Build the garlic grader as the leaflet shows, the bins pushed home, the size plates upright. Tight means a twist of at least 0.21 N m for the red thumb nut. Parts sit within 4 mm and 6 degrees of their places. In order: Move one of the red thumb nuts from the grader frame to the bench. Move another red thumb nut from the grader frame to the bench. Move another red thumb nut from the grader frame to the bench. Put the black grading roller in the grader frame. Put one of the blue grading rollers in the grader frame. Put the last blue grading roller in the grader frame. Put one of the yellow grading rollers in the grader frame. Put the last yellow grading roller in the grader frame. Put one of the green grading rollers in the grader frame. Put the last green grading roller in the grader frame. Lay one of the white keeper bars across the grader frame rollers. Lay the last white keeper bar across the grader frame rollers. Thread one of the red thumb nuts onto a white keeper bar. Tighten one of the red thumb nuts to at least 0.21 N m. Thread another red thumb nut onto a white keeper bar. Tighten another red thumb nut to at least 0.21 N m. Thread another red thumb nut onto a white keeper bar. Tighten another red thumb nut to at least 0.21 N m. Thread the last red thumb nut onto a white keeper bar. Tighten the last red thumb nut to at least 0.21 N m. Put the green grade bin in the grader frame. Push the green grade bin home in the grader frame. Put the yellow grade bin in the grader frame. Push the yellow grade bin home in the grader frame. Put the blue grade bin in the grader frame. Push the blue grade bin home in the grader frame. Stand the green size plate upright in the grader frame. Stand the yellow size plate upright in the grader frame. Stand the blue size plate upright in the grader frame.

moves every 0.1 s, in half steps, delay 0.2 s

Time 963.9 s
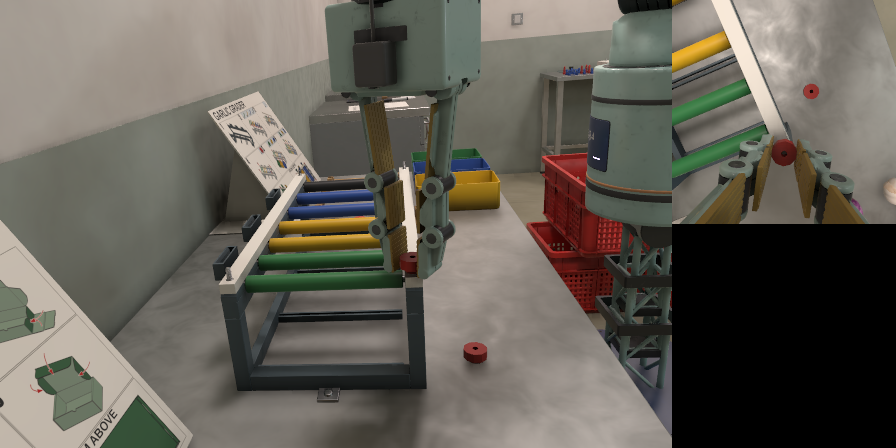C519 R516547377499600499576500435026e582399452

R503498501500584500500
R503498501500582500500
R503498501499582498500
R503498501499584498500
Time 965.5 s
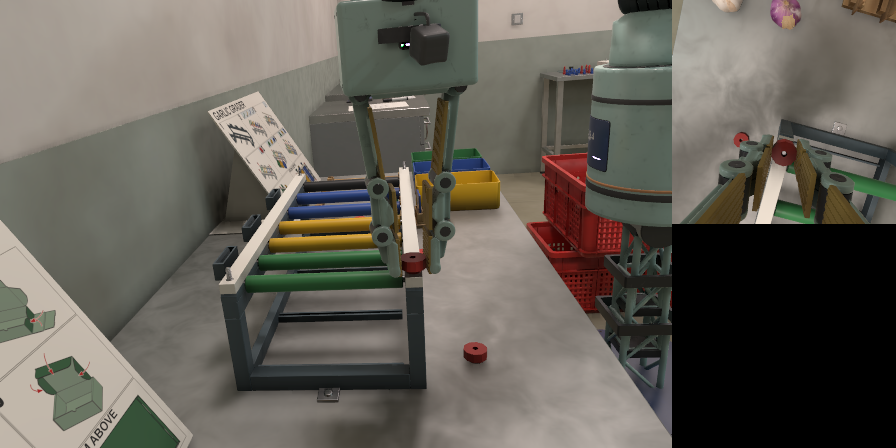C519 R516548377500600501400500505026e582400451

R502498499500528500508
R502498499500508500500
R500498500
R497502499500484500500
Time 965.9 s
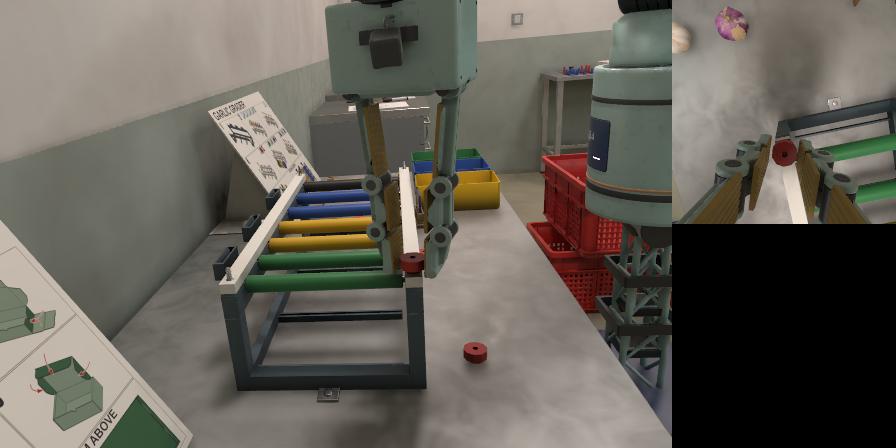C519 R516548377500600500410500544036e582400452

R498500501500452500500
R500500500500426500500
R500500500500416500500
R500500500500416500500
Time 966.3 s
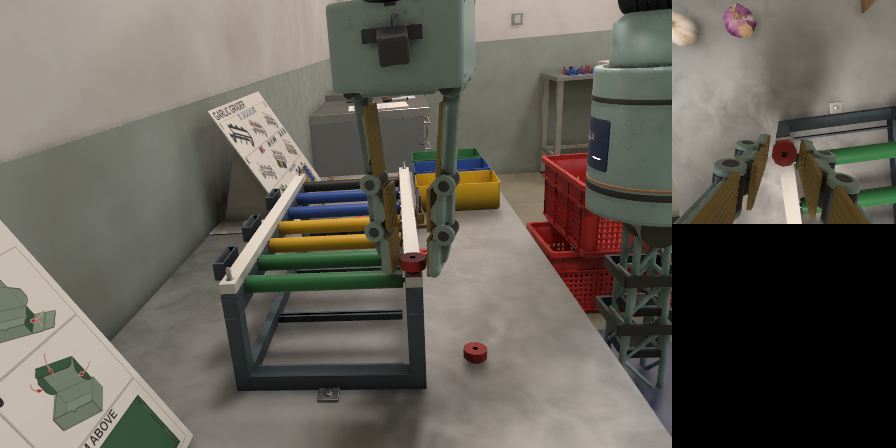C519 R516547377500600500405500530034e582400452

R500500500500416500500
R500500500500416500500
R500502500500416500500
R501500502500418500500
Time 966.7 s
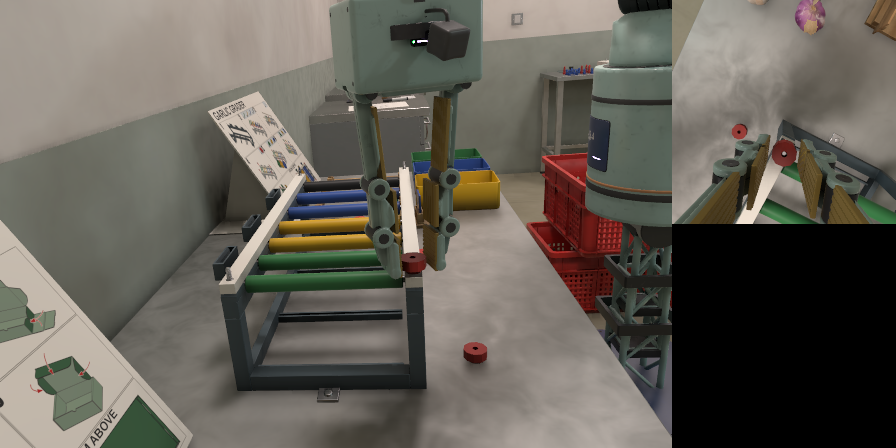C519 R516547377500600500405500469034e582400452

R501500502500418500500
R500500500500416500500
R499500498500416500500
R500500500502418499500
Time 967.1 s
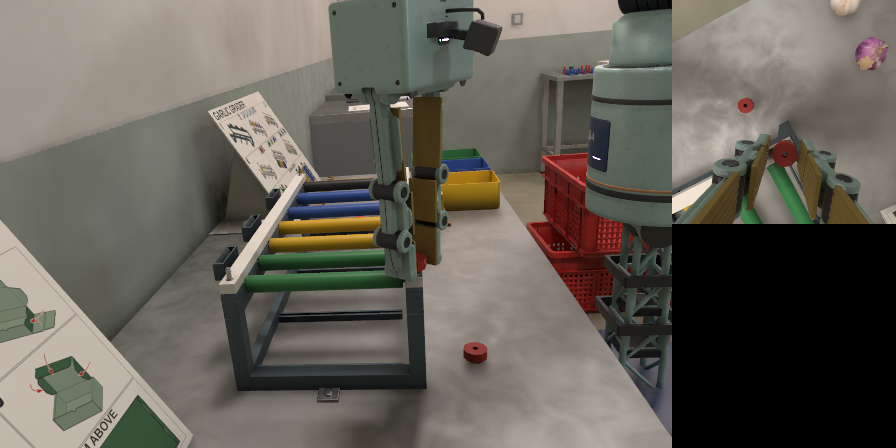C519 R516547377500600500440500420034e583399452

R500500500502418499500
R500500500500416500500
R500500500500416500500
R500498500500418500500
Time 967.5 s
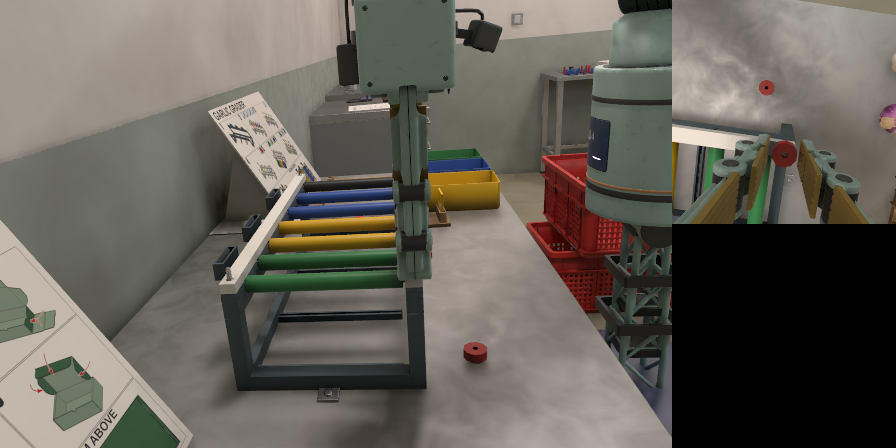C519 R516547377500600500498500400034e582400452

R500500500500416500500
R500500500500416500500
R500500500500416500500
R500500500500418500500
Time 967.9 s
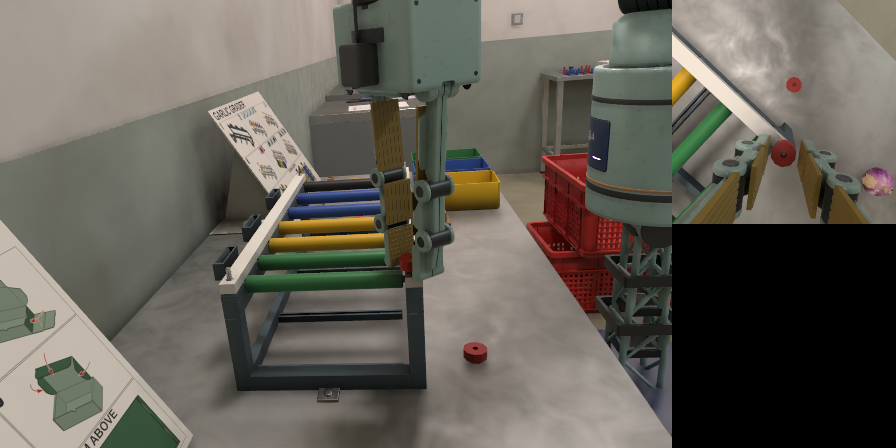C519 R516547377500600500557500418034e582400452

R500500500500418500500
R500500500500416500500
R500502500500416500500
R500500500500418500500
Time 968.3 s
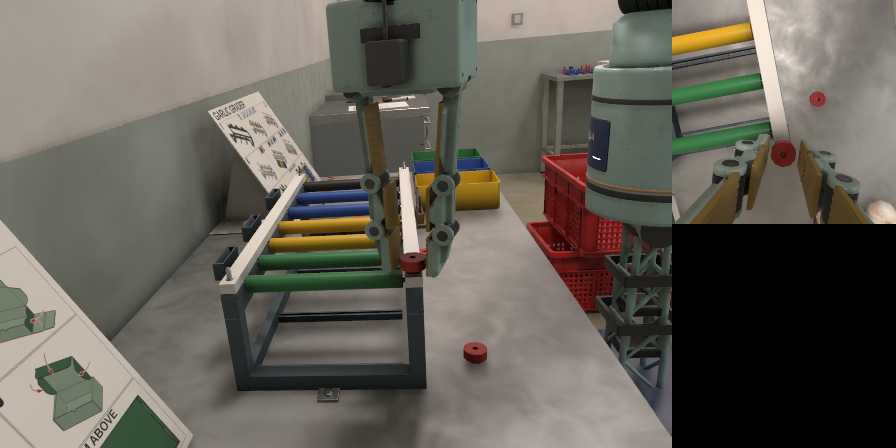C519 R516547377500600500594500466034e582399452

R500498500500418500500
R500500500500416500500
R500500500500416500500
R500500500500416500500
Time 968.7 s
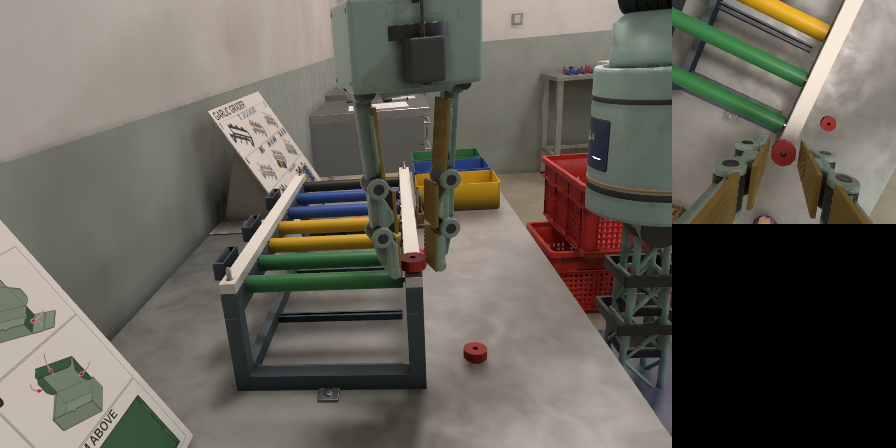C519 R516547377500600500596500527034e582399452

R500500500500418500500
R500500500500418500500
R500500500500416500500
R500500500500416500500
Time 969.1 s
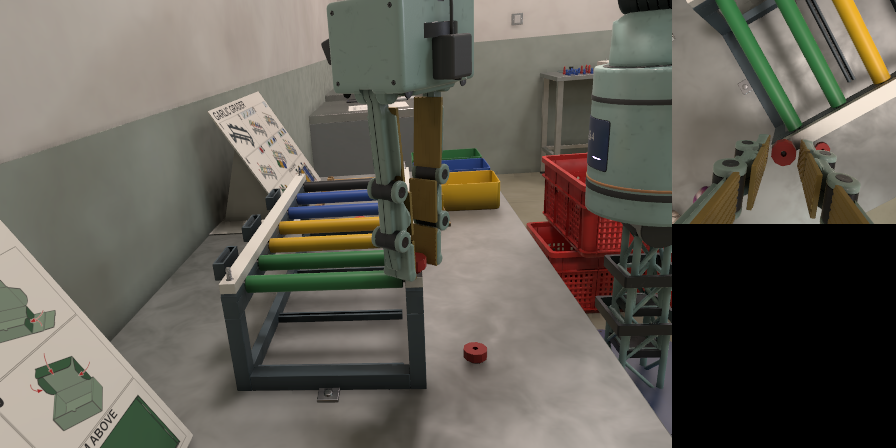C519 R516547377500600500563500578034e582400452

R500500500500418500500
R500500500500418500500
R500500500500418500500
R500500500500420500500
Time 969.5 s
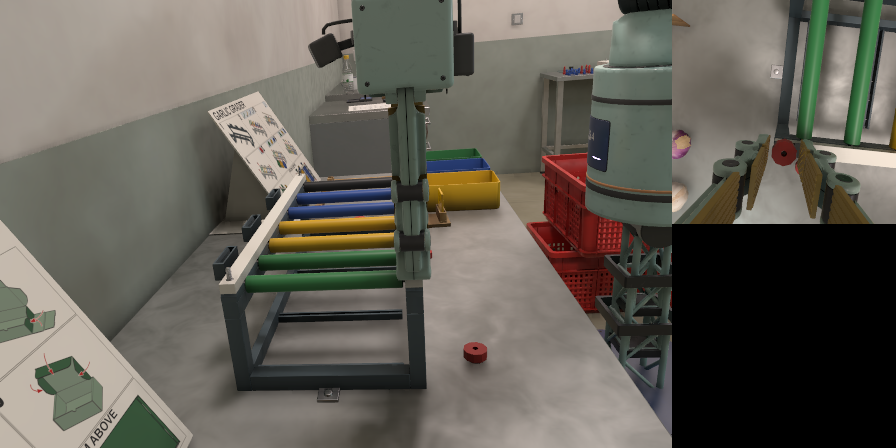C519 R516547377500600500506500600034e582400452

R500500500500434500500
R500500500500466500500
R500500500500490500500
hold
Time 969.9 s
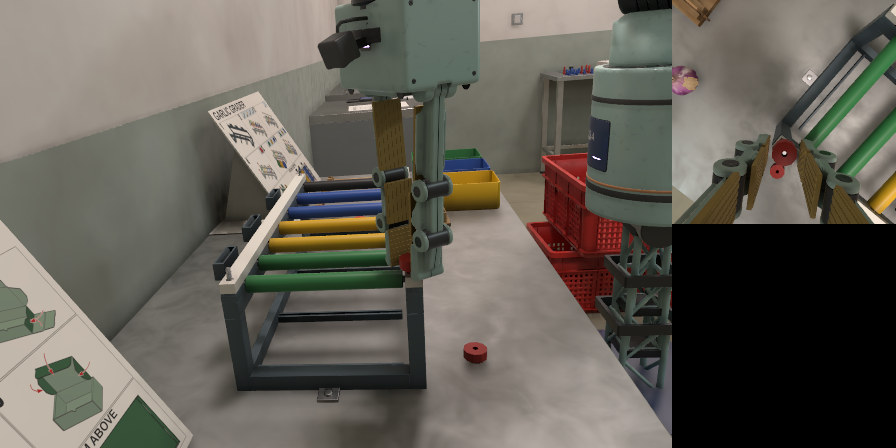C519 R516547377500600500451500587034e582400452

hold
R500500500500502500479
hold
hold
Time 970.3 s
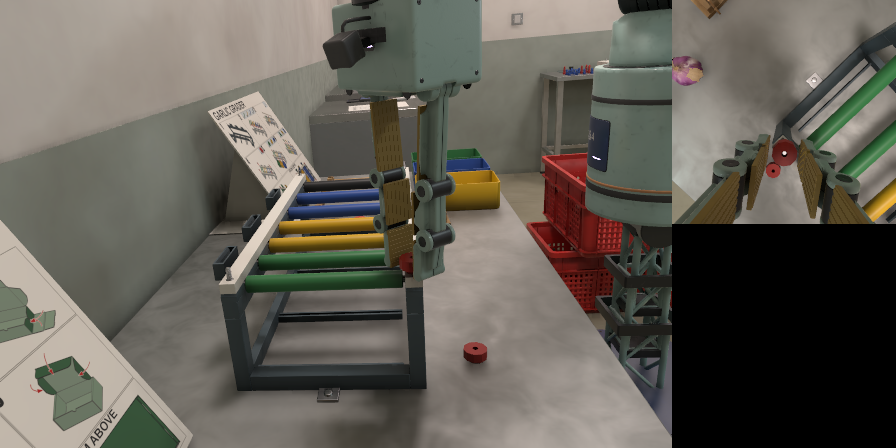C519 R516547377500600500447500585034e582400452

R500500500
R500500500500512500500
R500500500500544500500
R500500500500572500500
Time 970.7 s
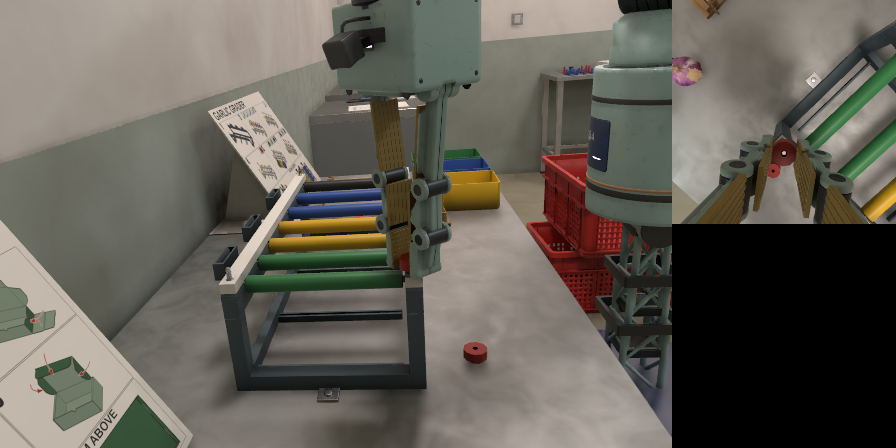C519 R516547377500600500448500586025e582400452

R500500500500582500500
R500500500500584500500
R500500500500584500500
R500500500500582500500
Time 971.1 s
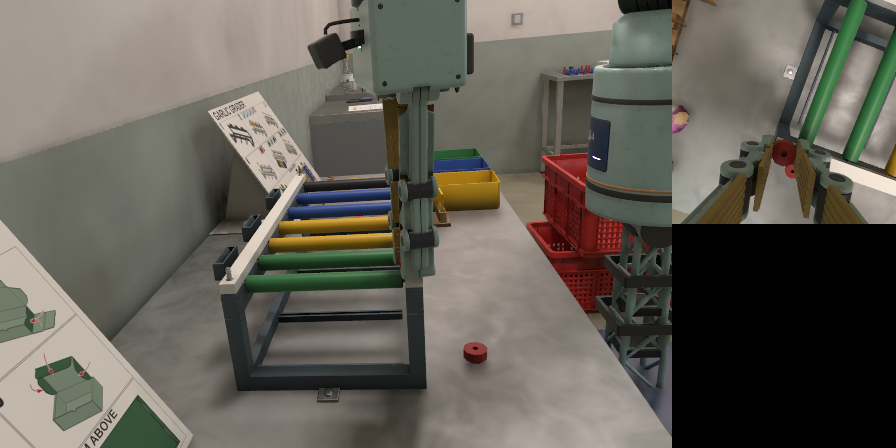C519 R516547377500600500497500600025e582400452

R500500500500582500500
R500500500500584500500
R501500502500584500500
R501500502500584500500
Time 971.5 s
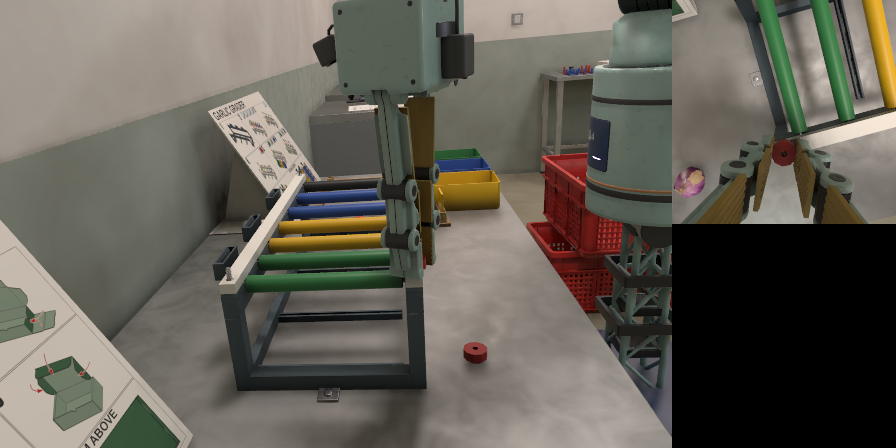C519 R516547377500600500556500583025e582400452

R501500502500584500500
R501500502500584500500
R501500502500582500500
R501500502500582500500
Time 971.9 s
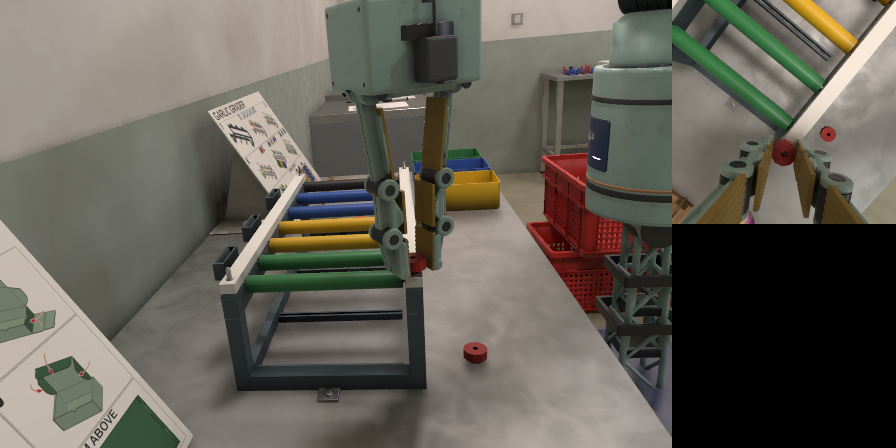C519 R516547377500600500594500535025e582400452

R501500502500584500500
R501500502500584500500
R501500502500582500500
R501500502500584500500
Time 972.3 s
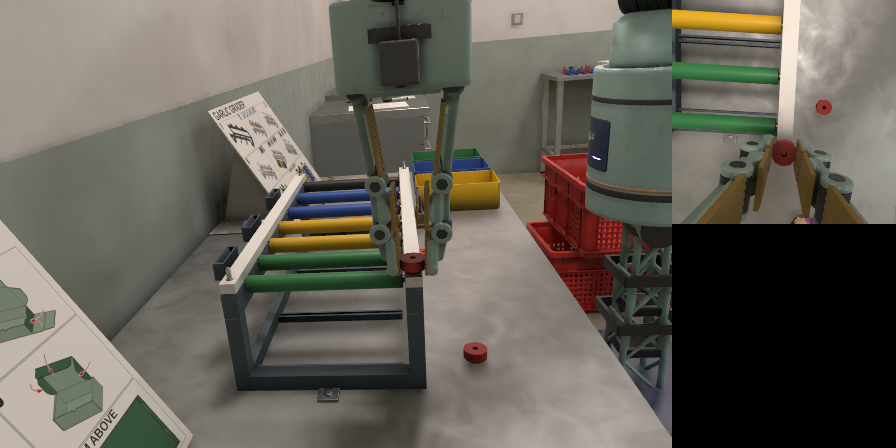C519 R516547377500600500597500474025e582400452

R501500502500584500500
R501500502500584500500
R503500501500582500500
R503500501500582500500
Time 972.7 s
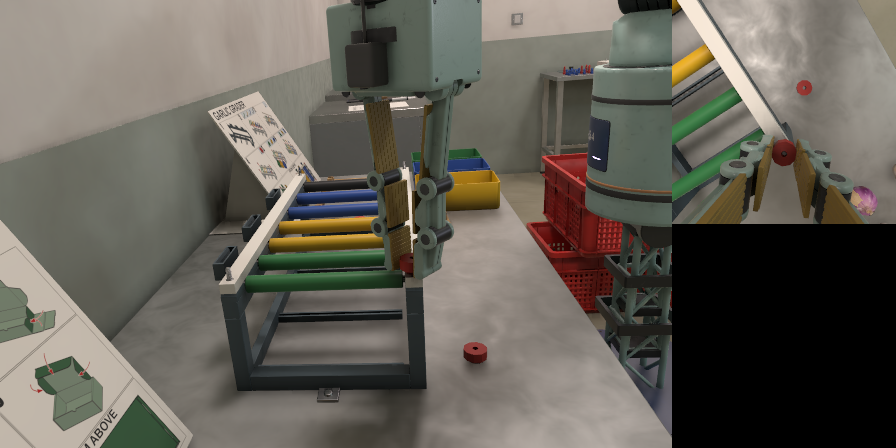C519 R516548377500600500563500423025e582400452

R503500501500584500500
R501500502500584500500
R503500501500582500500
R503500501500582500500
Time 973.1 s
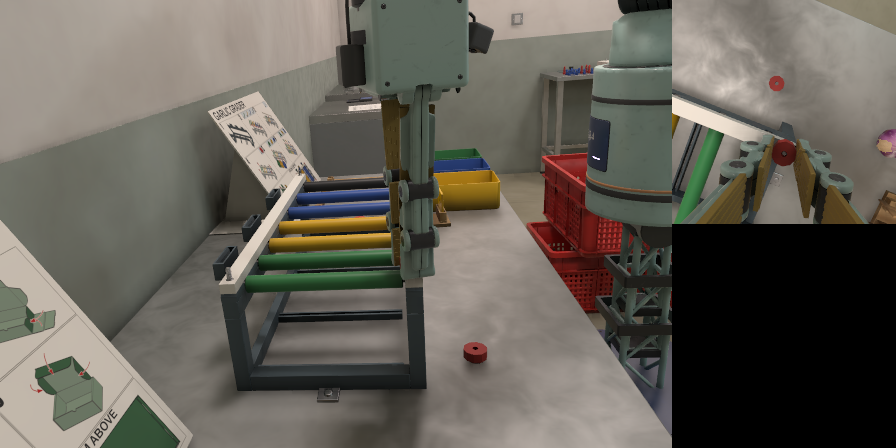C519 R516548377499600500507500400025e582399452

R503500501499584498500
R503500501499584498500
R503500501500584500500
R502500499500584500500
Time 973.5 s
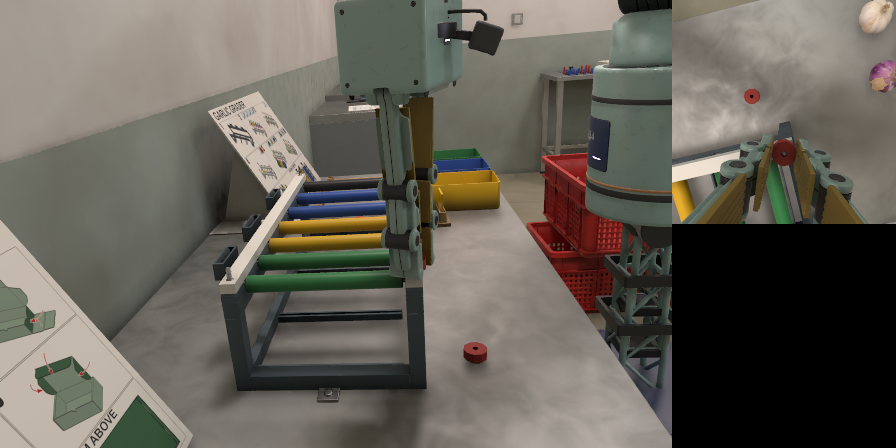C519 R516548377500600500447500415025e582400452

R502500499500582500500
R502500499500582500500
R502498499500584500500
R502498499500584500500
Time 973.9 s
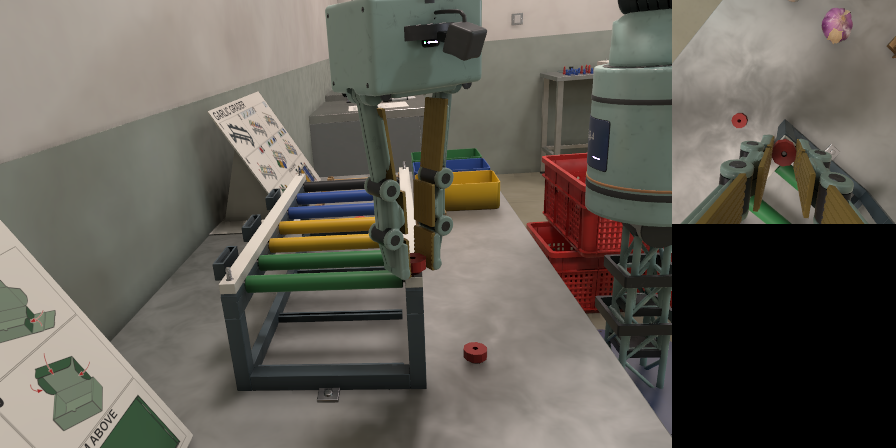C519 R516548377500600500408500461025e582400451

R502498499500582500500
R502498499500578500500
R502498499500568500510
R500498500498540501500
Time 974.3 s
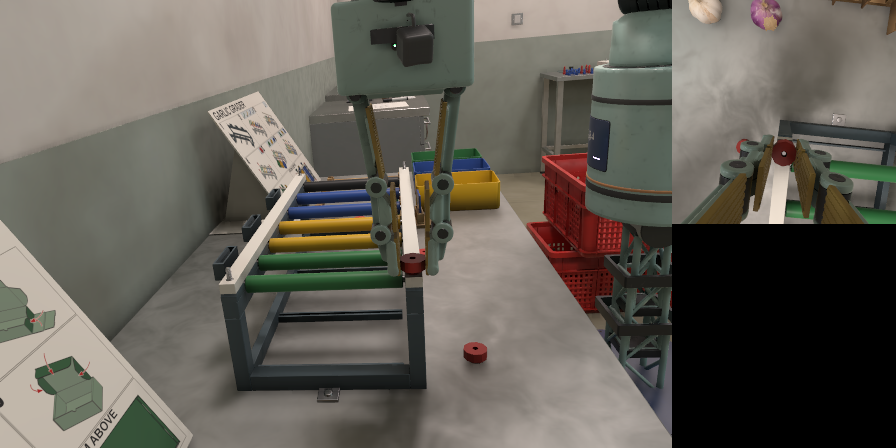C519 R516548377500600500402500521025e582400451

hold
R502498499500500500500
hold
R500502500
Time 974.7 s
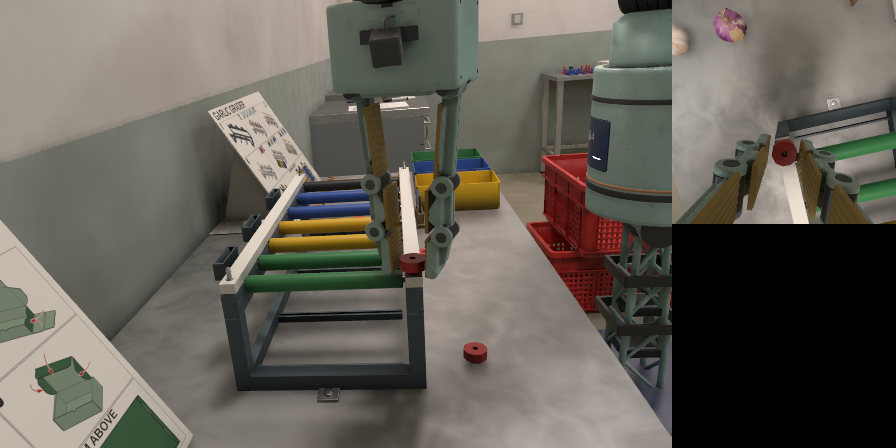C519 R516547377500600500410500545035e582399452

R498502501500490500500
R500500500500458500500
R500500500500430500500
R500500500500418500500
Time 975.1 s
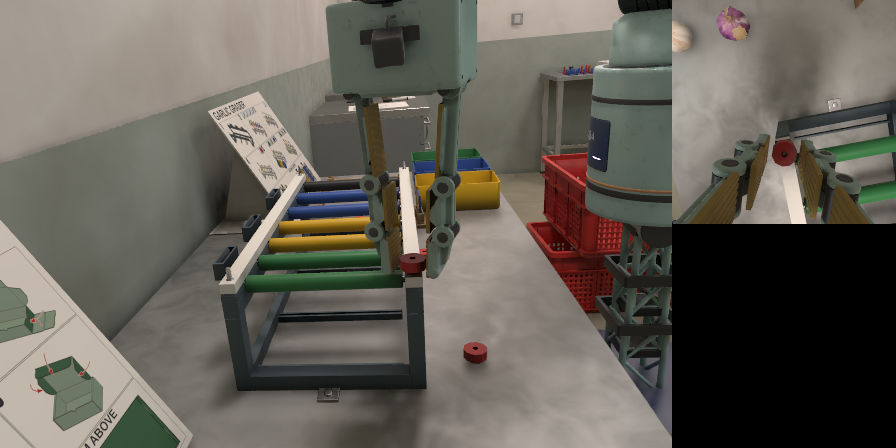C519 R516548377500600500408500539035e582400452

R500500500500416500500
R500500500500416500500
R500500500500416500500
R500500500500416500500
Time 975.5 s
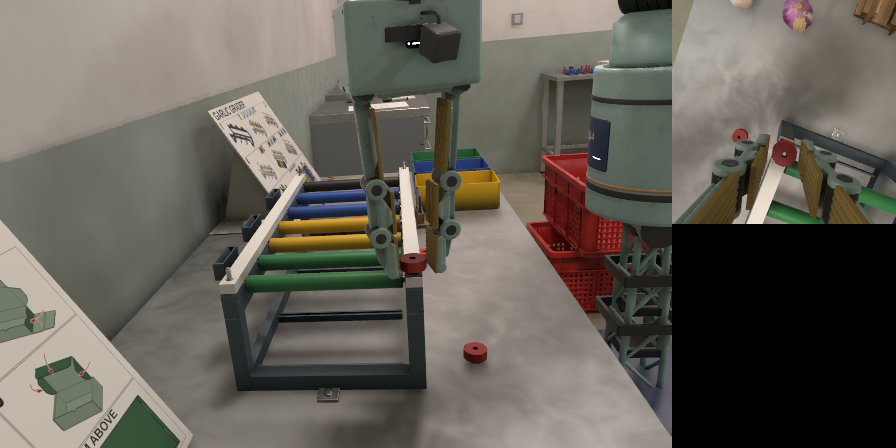C519 R516547377500600500402500479035e582400452

R500500500500418500500
R500500500500418500500
R500500500502418499500
R500500500502416499500
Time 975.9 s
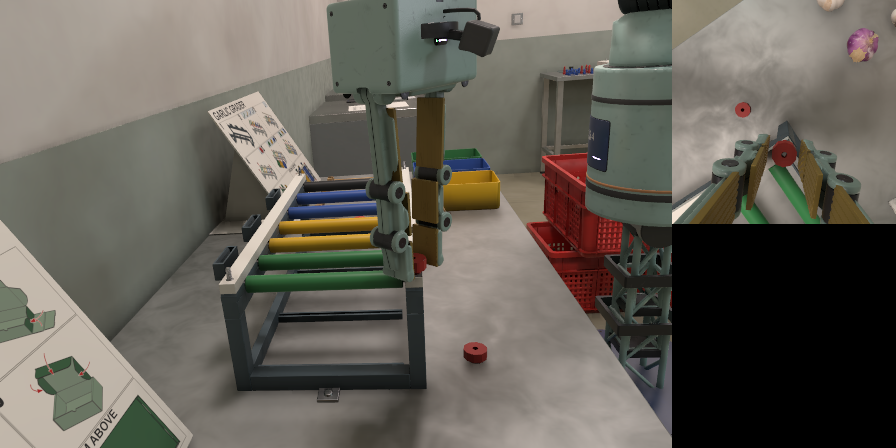C519 R516547377500600500432500426035e582399452

R500500500500416500500
R500500500500416500500
R500500500500418500500
R500500500500418500500
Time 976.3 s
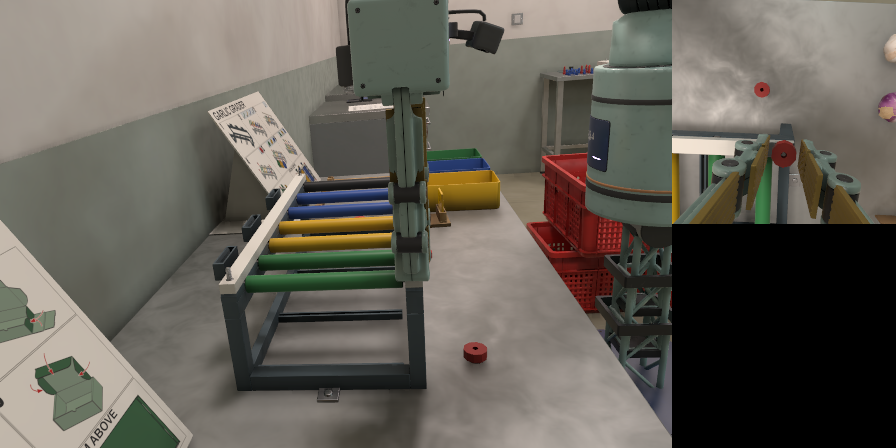C519 R516548377500600500488500401035e582400452

R500500500500416500500
R500498500500416500500
R500500500500418500500
R500500500500418500500
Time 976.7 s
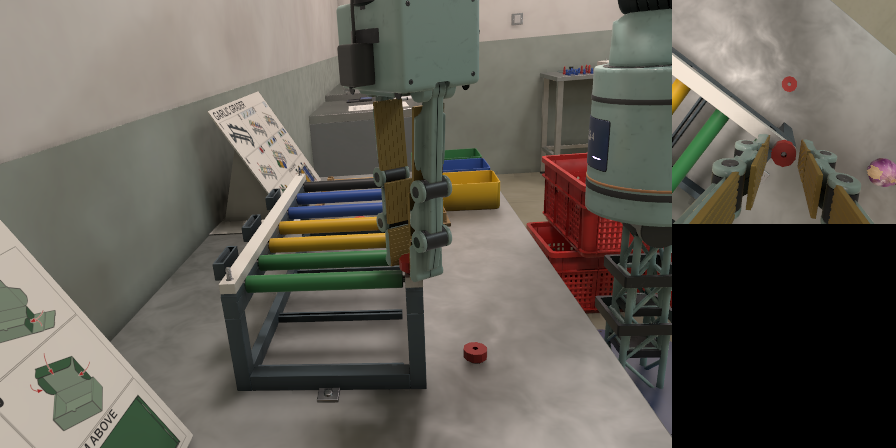C519 R516547377500600500548500412035e582400452

R500500500500416500500
R500502500500416500500
R501500502500418500500
R500500500500418500500
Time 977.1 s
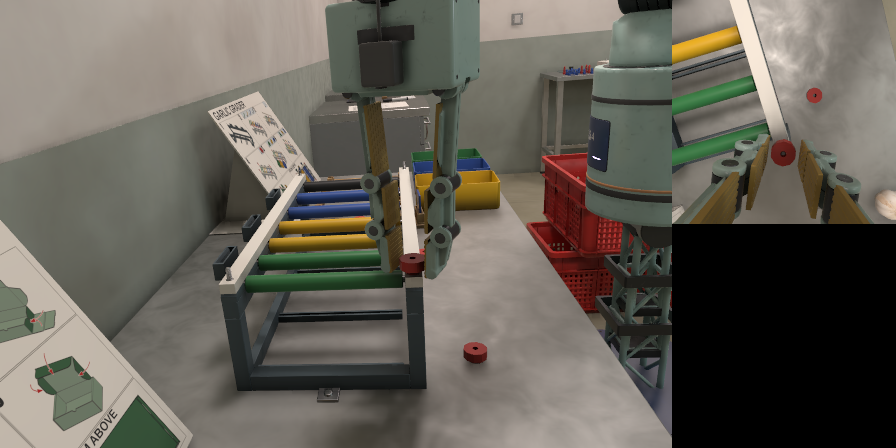C519 R516548377500600500590500456035e582400452

R500500500500416500500
R500500500500416500500
R500500500500418500500
R500498500500420500500
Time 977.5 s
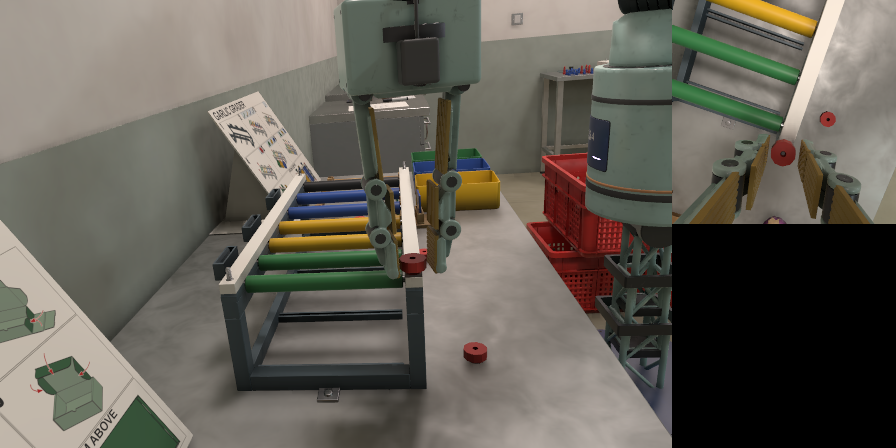C519 R516548377500600500599500517035e582400452

R500500500500424500500
R500500500500438500500
R500500500500466500500
hold
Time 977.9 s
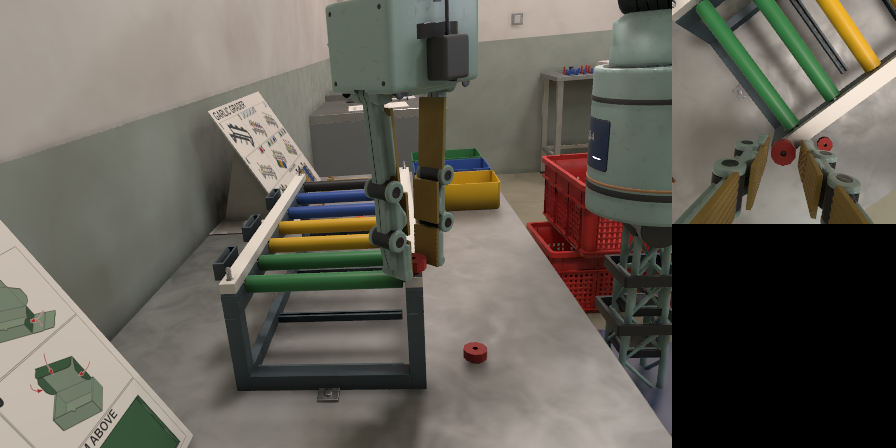C519 R516547377500600500573500568035e582399452

hold
R500500500500500500479
hold
hold
hold
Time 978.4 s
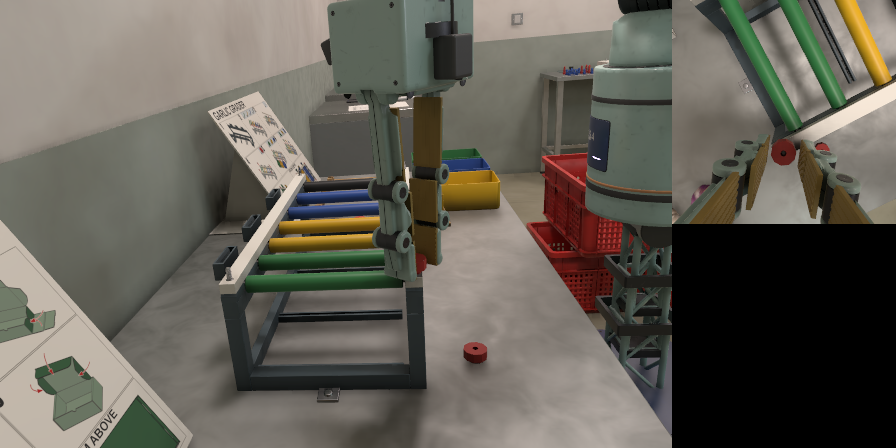C519 R516547377500600500567500575035e582399452

R501500502500502500500
R501500502500526500500
R501500502500558500500
R501500502500578500500
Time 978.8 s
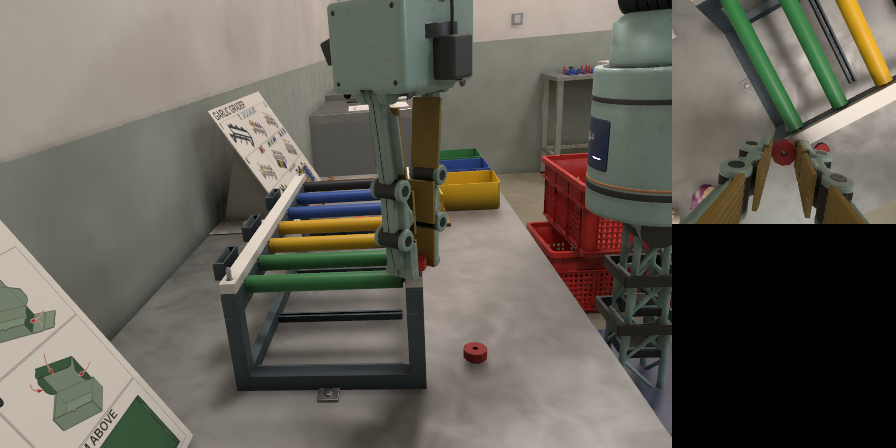C519 R516547377500600500567500574026e582399452

R501500502500584500500
R501500502500586500500
R501500502500586500500
R501500502500584500500
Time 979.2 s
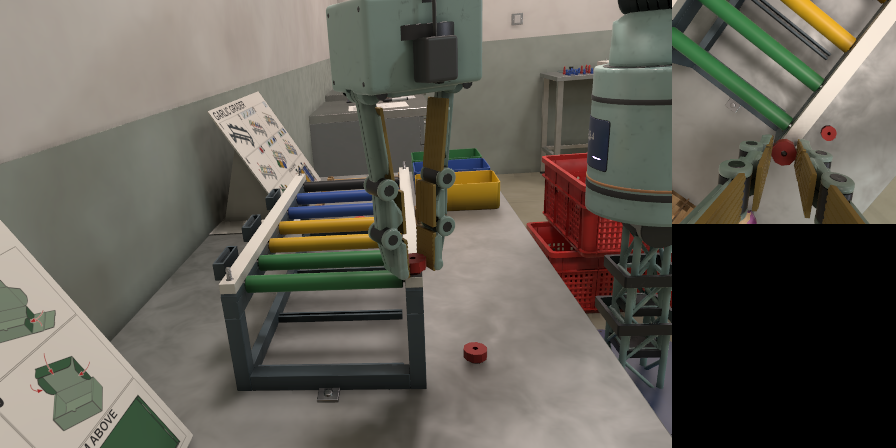C519 R516547377500600500594500533026e582399452

R501500502500584500500
R501500502502584499500
R501500502502586499500
R501500502500586500500
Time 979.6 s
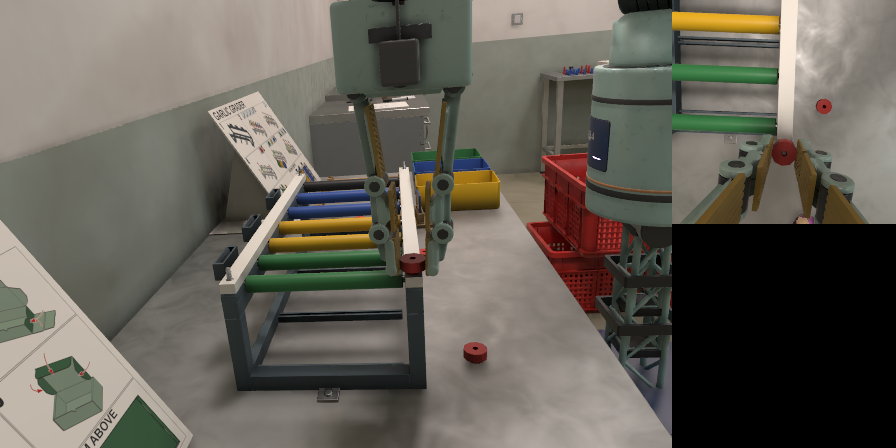C519 R516547377500600500596500472026e582399452

R501500502500584500500
R501500502500584500500
R503500501500586500500
R503500501500584500500
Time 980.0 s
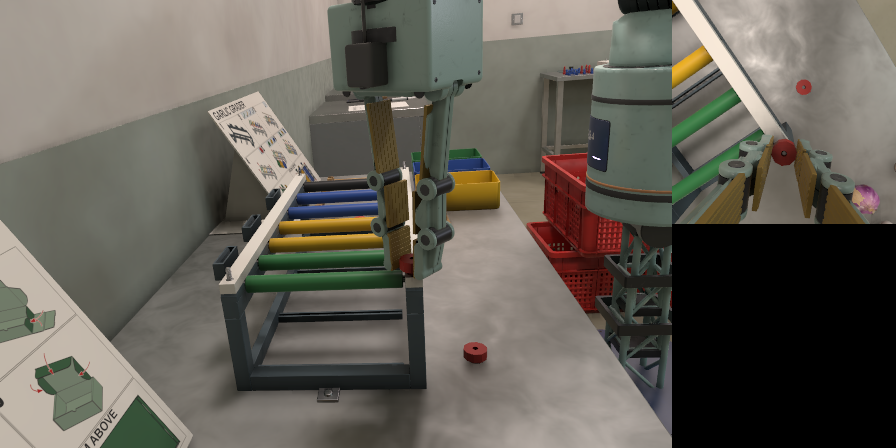C519 R516548377499600500562500422026e582400452

R503500501499584498500
R501500502499584498500
R503500501499584498500
R503500501500584500500
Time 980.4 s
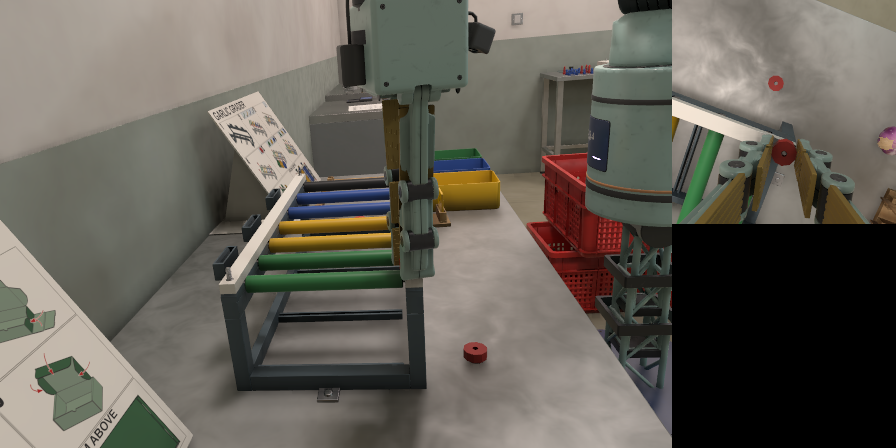C519 R516548377499600500504500400026e582400452

R503500501500584500500
R503500501499584498500
R503500501499584498500
R502500499500586500500
